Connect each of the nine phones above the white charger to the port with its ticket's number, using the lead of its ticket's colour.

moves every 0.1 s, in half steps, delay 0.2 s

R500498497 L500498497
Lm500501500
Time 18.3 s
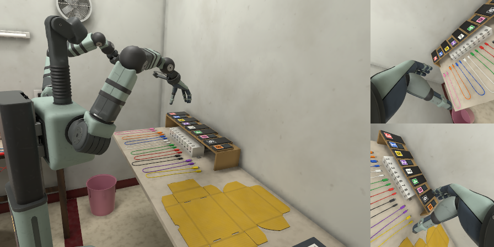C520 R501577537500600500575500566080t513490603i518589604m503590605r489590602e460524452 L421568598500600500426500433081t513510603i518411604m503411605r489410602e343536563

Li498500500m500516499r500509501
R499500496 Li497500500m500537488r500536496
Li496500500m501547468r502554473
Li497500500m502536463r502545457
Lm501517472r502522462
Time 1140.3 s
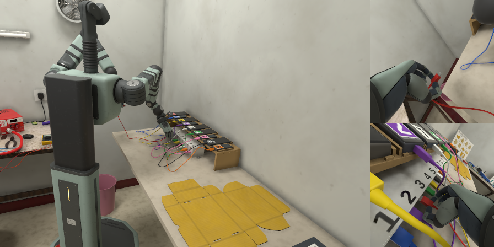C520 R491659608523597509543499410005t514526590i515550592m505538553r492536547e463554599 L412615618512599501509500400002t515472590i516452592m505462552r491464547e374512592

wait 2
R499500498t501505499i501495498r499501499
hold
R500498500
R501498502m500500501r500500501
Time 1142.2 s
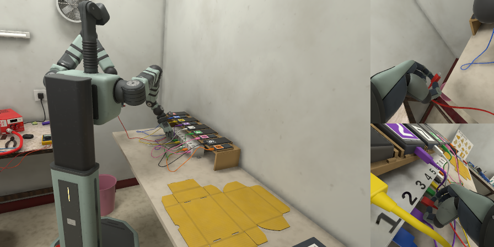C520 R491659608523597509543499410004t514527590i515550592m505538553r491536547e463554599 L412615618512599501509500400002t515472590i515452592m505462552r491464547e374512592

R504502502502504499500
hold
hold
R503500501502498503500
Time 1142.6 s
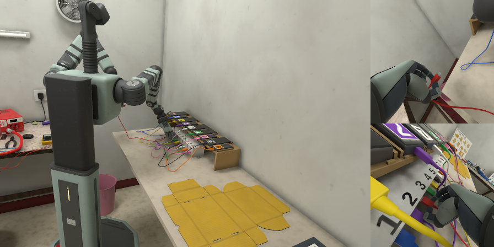C520 R491659608523597509540499408004t513527590i515550592m505538553r491536547e463555599 L412614618512599501509500400002t515472590i515452592m505462552r491464547e374512592

R503500501503496505500t503515493i503485491m500500501r500500501
R503500501505494501500t504519489i504481487 Lt499492496
R503498501509494495500
R503498501508496493500t504519489
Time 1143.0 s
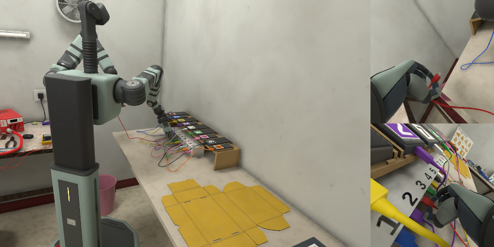C520 R491659609521597510541501409004t513527590i515550592m505538553r491536547e464554598 L412615618512599501509500400002t515472590i515452592m505462552r491464547e374512592

R505498501505496493500m500500499r500500499
R506498503503498494500
R506500503503498494500
hold
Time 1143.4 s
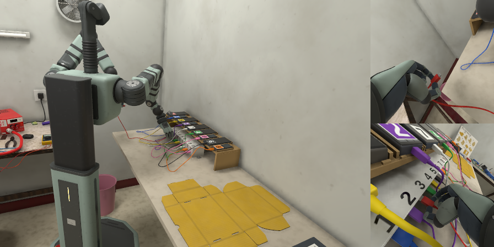C520 R491659609523596515544503410003t514527590i515550591m505538553r491536547e464553598 L412615618512599501509500400002t514472590i515452592m505462552r491464547e374512592

R506498503
hold
hold
R508498502503498501500t504523485i505478484
Ri505478483
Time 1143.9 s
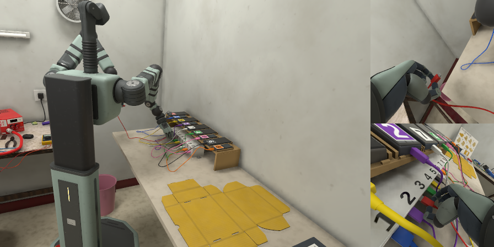C520 R491659609526595516545503411003t514528590i515550592m505538552r491536546e463553598 L412614618512599501509500400002t514472590i515452592m505462552r491464547e374512592

R509498504502498499500t504524484
R509498504502498499500
R509500504502498499500 Lt501491497
R509500504502498499500
hold
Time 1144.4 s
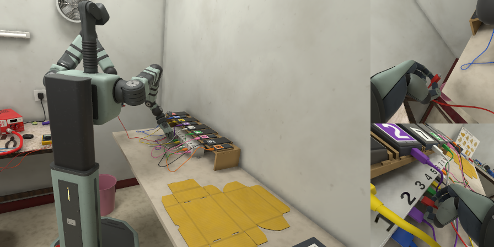C520 R491659609525595517546504411003t513528590i515550591m505538552r491536546e464553598 L412614618512599501509500400002t514472590i515452592m505462552r491464547e374512592

hold
R509500504502498499500t505525482i506476481
R511500503
R511500503503496501500
R512500505
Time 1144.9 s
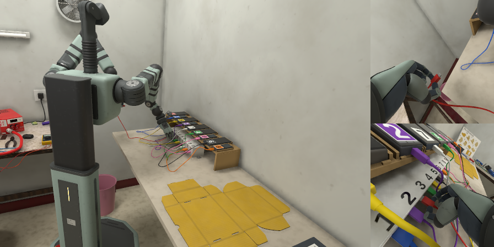C520 R492660609525595518547504412003t513528590i515550591m505538552r491536546e464553598 L412614618512599501509500400002t514472590i515452592m505462552r491464547e374512592

R512500505503496501500
hold
hold
R511500503501500497500
